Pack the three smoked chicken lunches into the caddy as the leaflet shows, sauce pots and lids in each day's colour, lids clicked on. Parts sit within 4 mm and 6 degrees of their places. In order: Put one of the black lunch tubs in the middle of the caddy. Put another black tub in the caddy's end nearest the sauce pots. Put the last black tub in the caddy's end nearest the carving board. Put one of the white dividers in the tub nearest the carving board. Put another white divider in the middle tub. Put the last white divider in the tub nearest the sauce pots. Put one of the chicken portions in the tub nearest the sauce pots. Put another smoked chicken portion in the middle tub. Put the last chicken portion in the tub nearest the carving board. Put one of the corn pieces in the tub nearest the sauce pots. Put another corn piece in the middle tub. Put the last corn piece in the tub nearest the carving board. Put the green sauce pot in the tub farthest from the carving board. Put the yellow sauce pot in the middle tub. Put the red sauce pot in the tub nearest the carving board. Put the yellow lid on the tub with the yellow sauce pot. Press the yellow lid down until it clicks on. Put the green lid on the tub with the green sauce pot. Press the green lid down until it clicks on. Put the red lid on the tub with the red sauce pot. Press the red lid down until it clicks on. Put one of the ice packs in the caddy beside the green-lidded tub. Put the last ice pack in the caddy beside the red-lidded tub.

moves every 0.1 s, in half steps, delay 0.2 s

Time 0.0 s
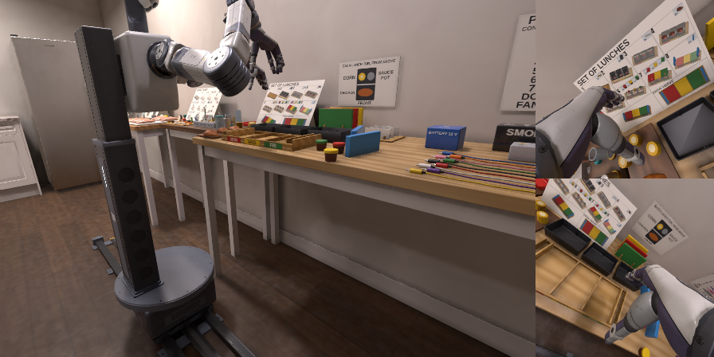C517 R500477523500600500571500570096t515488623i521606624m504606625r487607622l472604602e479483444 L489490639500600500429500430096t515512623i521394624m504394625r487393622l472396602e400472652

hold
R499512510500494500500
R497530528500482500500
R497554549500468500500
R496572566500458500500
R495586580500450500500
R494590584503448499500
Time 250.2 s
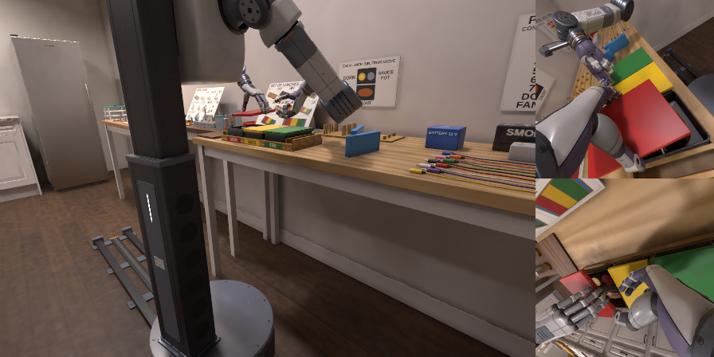C517 R515513560405513530518597517034t515522624i524571626m507572625r490541566l478539559e557506461 L483520580498600491425505566096t514519619i521386620m504387622r488387619l472395602e390471584

R563506435531454463500 L489516491
R562506434531452463500 L497504497500500500500
R560504435530452464500
R559506434531454465500 Lt500493502m500505501
R559506434531454465500
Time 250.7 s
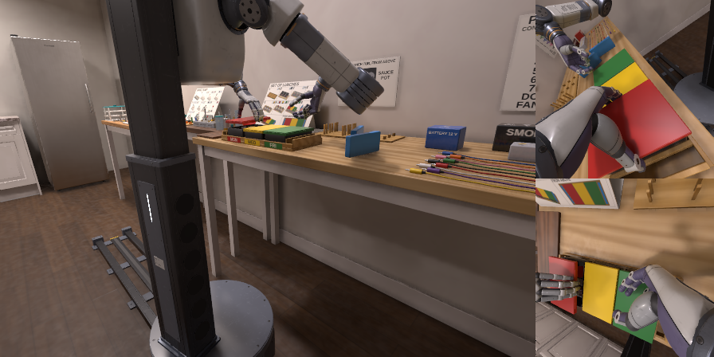C517 R532515542408540498533578553034t515522624i524571626m507572625r490541566l478539559e567499450 L478527576497600491429504570096t514519619i521387620m505387622r488387619l472395602e386473582

R558506432531452465500
R558504432532452467500
R556508431531450468500
R556508431531450468500
R556506431531450468500
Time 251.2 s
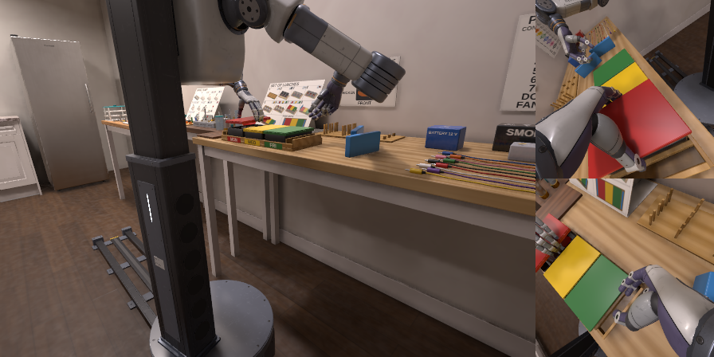C517 R547518523430568479524550583034t515522624i524571626m507572625r490541566l478539559e573491434 L478527576497600491429504570096t515519619i521387620m504387622r488387619l472395602e386473582

R556506431532450470500
R557508428532450470500
R557510428531450471500
R557508428531448471500
R558510426531448471500
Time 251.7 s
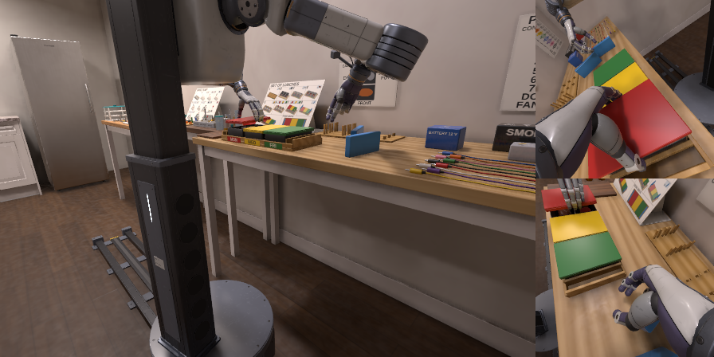C517 R563521505462590477493521597034t515522624i524571626m507572625r490541566l478539559e574480414 L478527576497600491429504570096t515519619i521387620m504387622r488387619l472395602e386473582

R554510430528452474500
R547508436526456478500e506370461
R541508446523458480500e519330497
R536508456518464482500e516352518
R533506464514474485500
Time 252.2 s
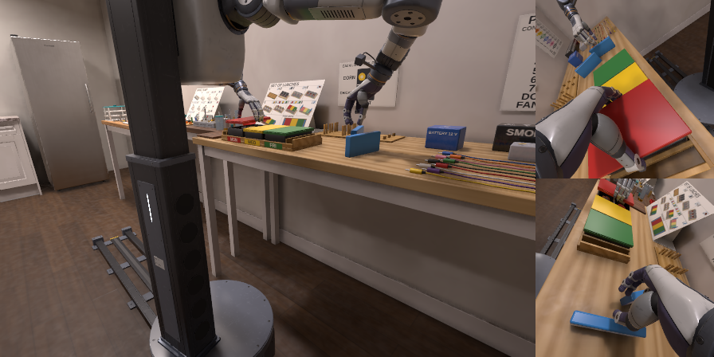C517 R578523488491599492455503589034t515522624i524571626m507572625r490541566l478539559e574456397 L478526576497600491429504570096t515519619i521387620m504387622r488387619l472395602e386473582

R519502476509484492500
hold
hold
R500502500 Lt498494501r500502501
hold
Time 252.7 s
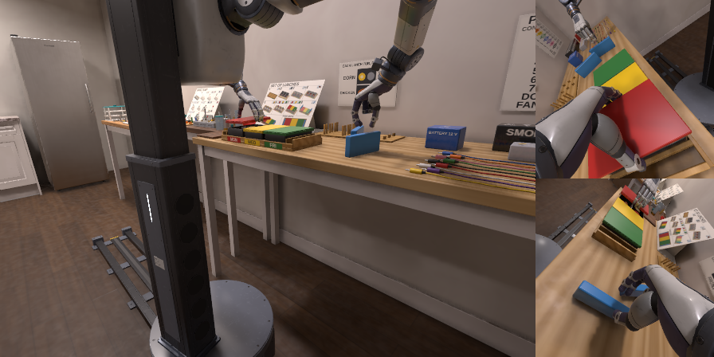C517 R583524482500600500441500581034t515522624i524571626m507572625r490541566l478539559e575435399 L478526576497600491429504570096t515519619i521387620m504387622r488387619l472395602e386473582

R500500500
L500512503492502497500
L498524504485502492500
L498532504488502495500
L498528504
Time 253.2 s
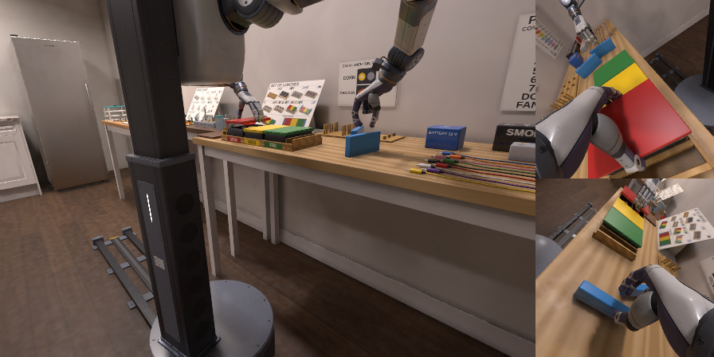C517 R583524482500600500441500581034t515522624i524571626m507572625r490541566l478539559e575435399 L478528576498599488429507570096t515519619i521386620m504387622r488387619l472395602e386473582

L503518500
L503508497t497496501i500507502m500504501
L503504497500500500500t499499501i500503501m500502501r500501500
Lt500501500i500499500m500499500r500499499l500499499
L502504499t500502499i500497498m500497498r500497498l500497498
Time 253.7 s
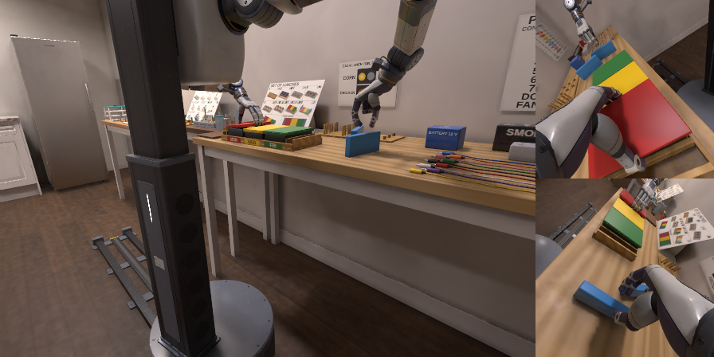C517 R583524482500600500441500581034t515522624i524571626m507572625r490541566l478539559e575435399 L478532577500599484430512570096t515519619i521387620m505388622r488387619l472395602e387477581

Lt503502498i500497498m500497498r500497498
hold
Lt499500500
hold
L500498500
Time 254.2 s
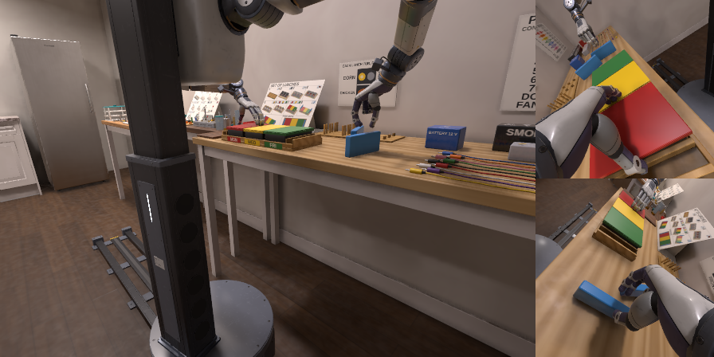C517 R583524482500600500441500581034t515522624i524571626m507572625r490541566l478539559e575435399 L478533576500599483430512570096t518522617i521383618m505384620r488384617l472392600e387477581

L500488500m499499500
L500474500503500500500
L497472497514498504500m500499499r500497498l500495496
L495480491525496508500t500501499m500499499r500498498l500494495e487470506
L495490491521496506500i500501500r500499499l500495496e488476505
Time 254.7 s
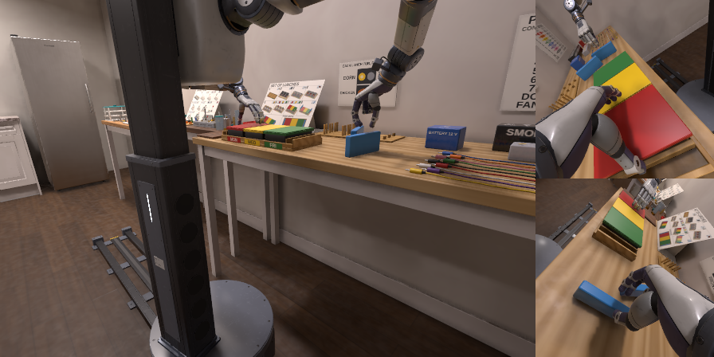C517 R583524482500600500441500581034t515522624i524571626m507572625r490541566l478539559e575435399 L478530576500599485430510570096t515522618i521383618m504384620r488384617l472392599e387476581

hold
hold
Lt500497502i500504503m500505503r500505503l500504503
Lt500489506i500510506m500512506r500512506l500511508
Li500511507m500512506r500512506
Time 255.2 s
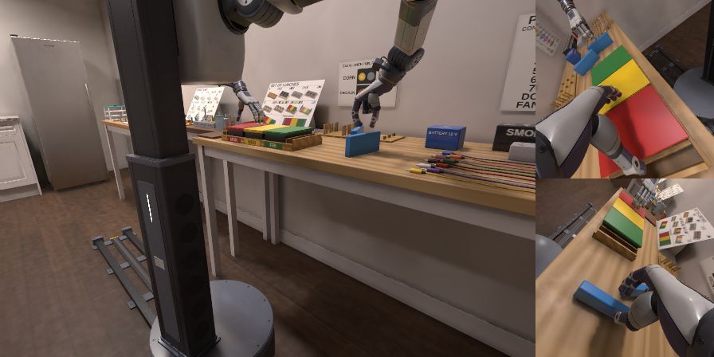C517 R583524482500600500441500581034t515522624i524571626m507572625r490541566l478539559e575435399 L477528576497600496428500569096t515523617i521384618m504383619r488382615l472386595e385472582

Li500512505m500512503r500511503l500510506
Lt501493502i500505501m500504500l500503502
Li500501500m500499500r500503500l500502501
Lt500500501i500501500m500504500r500503500l500498499
Lt500499500i500504501m500502501l500501501
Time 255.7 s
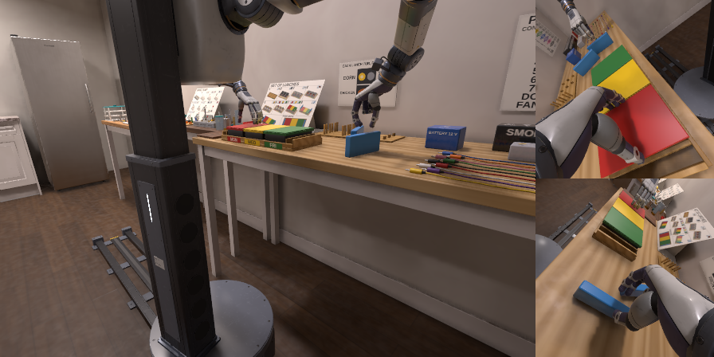C517 R583524482500600500441500581034t515522624i524571626m507572625r490541566l478539559e575435399 L477528576497600496428500569096t515510624i521398625m504398625r488398621l472398604e385472582

Lt500496501i500507501m500506500l500503502
Lt500495501i500503500m500502500l501500500
Lt500496501i500502500m500501500l500502501
Lt500499500i500499500
Lt500499501i500501501m500501500l500502501
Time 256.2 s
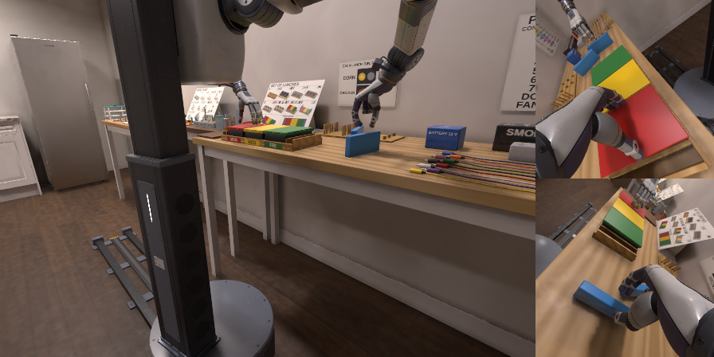C517 R583524482500600500441500581034t515522624i524571626m507572625r490541566l478539559e575435399 L477528576497600496428500569089t515506624i521403625m504402625r488401621l472399604e385472582

Lt500495501i500504501m500503500
Lt500490502i500507501m500504500
hold
Lt500505498i500495499m500498500
hold
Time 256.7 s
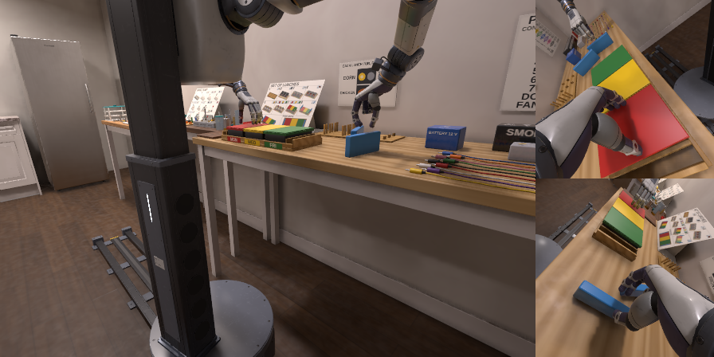C517 R583524482500600500441500581034t515522624i524571626m507572625r490541566l478539559e575435399 L477528576497600496428500569077t515498627i521408626m504404625r488401621l472401605e385472582

L500510500
L499524498t500503499
L499530498
L499530498501502502500
L497530500m499499501
